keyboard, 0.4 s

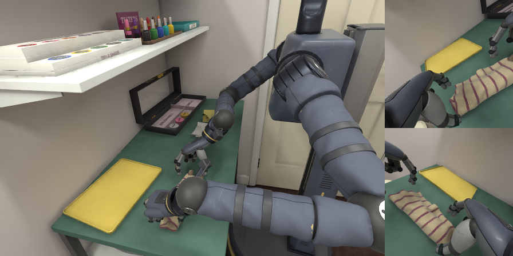R -31 507 561, -7 96 -27, -99 -4 12, 74, tips 15 2 124, 24 91 126, 6 91 125, -10 40 66, -22 39 60. L -100 506 388, 1 98 19, 89 8 -44, 68, tips 15 -5 124, 23 -88 125, 6 -88 125, -10 -40 66, -21 -39 60. Base. Camera 1021, -3 50 87, 100 6 0

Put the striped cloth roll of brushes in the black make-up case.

R> f5 L> d1 f5 w1 x1
